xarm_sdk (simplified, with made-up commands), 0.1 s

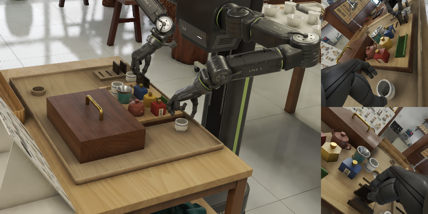R 389 71 883, 1 2 -100, 100 -4 1, 3, tips 12 31 105, 20 46 106, 5 47 105, -8 35 49, -18 35 44. L 395 378 872, 0 0 -100, -75 66 0, 52, tips 13 -7 104, 20 -71 105, 6 -71 105, -9 -34 55, -18 -33 50. Base. Camera 1219 1521 1614, -48 -75 -46, -86 50 9
right.set_servo_cartesian([388.9, 70.8, 882.8, 179.4, -1.1, 87.9])
right.set_gripper_position(31)
right.move_thumb(12.3, 31.3, 104.8)
right.move_index(20.2, 46.4, 106.2)
right.move_middle(5.4, 47.2, 105.2)
right.move_ring(-8.1, 34.7, 48.8)
right.move_little(-18.3, 34.7, 44.0)
left.set_servo_cartesian([395.4, 377.9, 872.1, -179.9, 0.2, -131.0])
left.set_gripper_position(543)
left.move_thumb(12.5, -7.3, 104.1)
left.move_index(20.0, -71.4, 105.2)
left.move_middle(5.6, -71.4, 105.0)
left.move_ring(-8.6, -33.6, 55.3)
left.move_little(-18.1, -32.8, 50.0)
base.move(0.0, 0.0, 0.0)

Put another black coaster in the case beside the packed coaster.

right.set_servo_cartesian([388.7, 71.5, 878.1, 179.1, -1.8, 87.1])
right.set_gripper_position(0)
right.move_thumb(13.7, 40.8, 101.8)
right.move_index(19.0, 41.1, 104.4)
right.move_middle(5.1, 43.5, 103.4)
right.move_ring(-8.2, 34.8, 48.8)
right.move_little(-17.8, 33.9, 44.5)
left.set_servo_cartesian([395.5, 377.8, 872.2, -179.9, 0.2, -131.0])
left.set_gripper_position(541)
left.move_thumb(12.6, -6.6, 104.0)
left.move_index(19.9, -71.6, 105.2)
left.move_middle(5.6, -71.5, 105.0)
left.move_ring(-8.7, -33.6, 54.4)
left.move_little(-17.9, -32.8, 50.1)
base.move(0.0, 0.2, 0.0)
